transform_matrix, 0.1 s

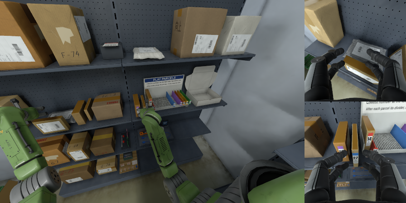R 660 -100 1155, 87 -2 -50, -2 -100 0, 36, tips 18 -26 146, 18 26 146, -18 26 147, -18 -25 147. L 717 567 1208, 74 34 -58, 42 -91 0, 55, tips 18 35 147, 18 -35 147, -18 -35 147, -18 35 147. Base. Head -14 37. Camera 119 -19 1646, 77 -19 -60, -24 -97 0
right matrix: 0.497 -0.023 0.867 0.660 -0.013 -1.000 -0.019 -0.100 0.867 -0.002 -0.498 1.155; gripper: 0.036; thumb: 0.018 -0.026 0.146; index: 0.018 0.026 0.146; middle: -0.018 0.026 0.147; ring: -0.018 -0.025 0.147
left matrix: 0.528 0.415 0.741 0.717 0.243 -0.910 0.337 0.567 0.814 0.002 -0.581 1.208; gripper: 0.055; thumb: 0.018 0.035 0.147; index: 0.018 -0.035 0.147; middle: -0.018 -0.035 0.147; ring: -0.018 0.035 0.147
base: 0.000 0.000 0.000
head: -0.238 0.647

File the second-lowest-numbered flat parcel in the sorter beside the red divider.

right matrix: 0.498 -0.022 0.867 0.666 -0.012 -1.000 -0.019 -0.101 0.867 -0.001 -0.498 1.151; gripper: 0.030; thumb: 0.018 -0.023 0.146; index: 0.018 0.022 0.146; middle: -0.018 0.021 0.146; ring: -0.018 -0.021 0.146
left matrix: 0.529 0.415 0.740 0.717 0.242 -0.910 0.337 0.567 0.814 0.001 -0.582 1.208; index: 0.018 -0.036 0.147; middle: -0.018 -0.036 0.147; ring: -0.018 0.036 0.147
